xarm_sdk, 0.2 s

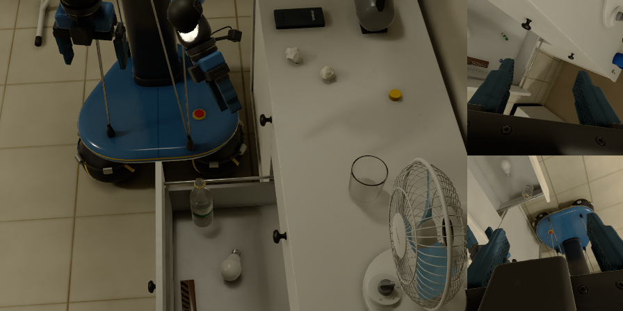R 679 -27 1206, 0 0 -100, -19 -98 0, 94. L 619 225 968, 60 38 -70, 66 25 71, 70. Camera 1577 177 2143, -57 3 -82, 7 100 -1
right.set_servo_cartesian([679.1, -26.7, 1206.4, -179.9, 0.0, -11.0])
right.set_gripper_position(850)
left.set_servo_cartesian([618.6, 224.6, 967.6, 134.8, -5.7, 116.7])
left.set_gripper_position(633)

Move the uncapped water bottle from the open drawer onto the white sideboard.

right.set_servo_cartesian([679.5, -27.3, 1207.1, -179.9, 0.0, -11.1])
left.set_servo_cartesian([609.1, 222.9, 957.0, 128.2, -15.3, 105.3])
